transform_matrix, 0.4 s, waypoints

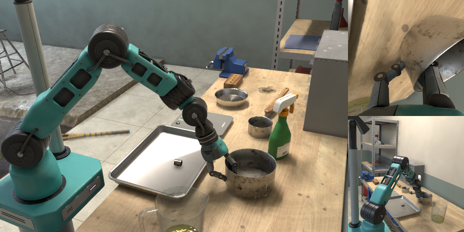R 566 231 43, 45 0 -89, 72 59 36, 0, tips 0 -8 120, 19 7 122, 0 5 120, -19 8 123. Camera 811 -592 704, -40 79 -47, 90 43 -4
matrix: -0.521 0.724 0.452 0.566 0.810 0.586 -0.004 0.231 -0.268 0.364 -0.892 0.043; gripper: 0.000; thumb: 0.000 -0.008 0.120; index: 0.019 0.007 0.122; middle: 0.000 0.005 0.120; ring: -0.019 0.008 0.123

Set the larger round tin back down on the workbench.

matrix: -0.520 0.723 0.455 0.566 0.811 0.585 -0.002 0.231 -0.267 0.368 -0.890 0.034; thumb: 0.000 0.009 0.112; index: 0.019 -0.002 0.118; middle: 0.000 -0.008 0.112; ring: -0.019 -0.003 0.118
